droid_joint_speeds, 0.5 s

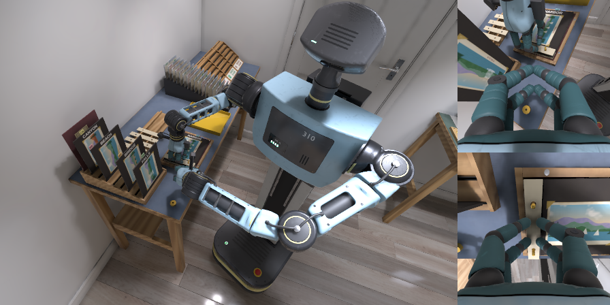R joints -49 30 36 132 -135 94 -27, 216 -424 852, 0 0 -100, -92 -40 0, 7, tips 19 -12 130, 19 11 130, -19 11 130, -19 -12 130. L joints 65 -12 -93 69 -77 47 -160, 292 -293 939, -36 -66 -66, -75 63 -23, 0, tips 19 6 130, 19 -7 130, -19 -6 131, -19 7 131. Torso joints 754. Base. Camera 638 140 1667, -56 -39 -73, -66 74 11

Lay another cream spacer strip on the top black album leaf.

[0.00, 0.00, -0.03, -0.02, -0.02, -0.03, 0.00, 1.00, 0.000, -0.005, 0.002, 0.000, 0.006, 0.004, 0.000, 0.007, 0.004, 0.000, -0.005, 0.004, 0.00, 0.00, 0.00, 0.00, 0.00, 0.00, 0.00, 1.00, 0.000, 0.000, 0.000, 0.000, 0.000, 0.000, 0.000, 0.000, 0.000, 0.000, 0.000, 0.000, 0.000, 0.000, 0.000, 0.000]
